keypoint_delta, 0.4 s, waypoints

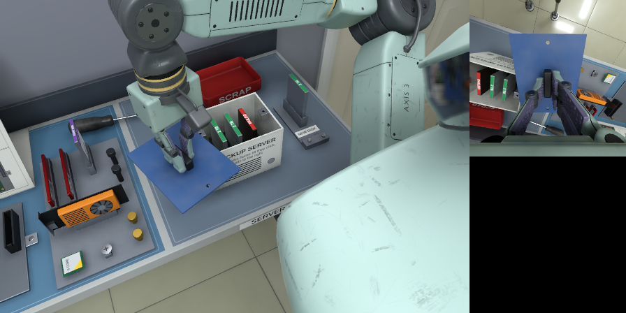R -107 441 380, 0 100 0, -74 0 -67, 13. Camera 611, -3 77 64, 100 4 0

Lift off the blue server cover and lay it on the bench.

R484576472491501484505501512
